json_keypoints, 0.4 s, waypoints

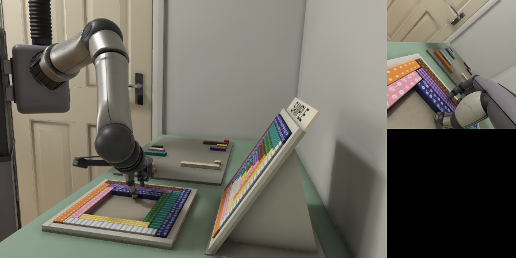R 222 -509 25, 17 22 -96, 62 74 28, 20, tips 13 17 105, 13 62 106, 6 37 60, -8 34 55. Base. Camera 18 -1165 302, 46 87 -19, 89 -46 3
{"arm": {"points": [201.7, -535.4, 140.1, 209.8, -524.1, 19.3, 234.5, -494.5, 30.3], "thumb": [13.0, 16.8, 104.8], "index": [12.5, 61.8, 105.9], "middle": [5.5, 37.1, 60.4], "ring": [-8.4, 33.8, 54.7]}, "base": [0.0, 0.0, 0.000]}

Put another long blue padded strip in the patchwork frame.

{"arm": {"points": [203.0, -534.3, 138.8, 211.5, -522.5, 18.2, 235.4, -493.8, 28.9], "thumb": [12.9, 17.3, 104.8], "index": [12.5, 62.0, 105.9], "middle": [5.5, 36.6, 62.2], "ring": [-8.6, 34.1, 55.0]}}
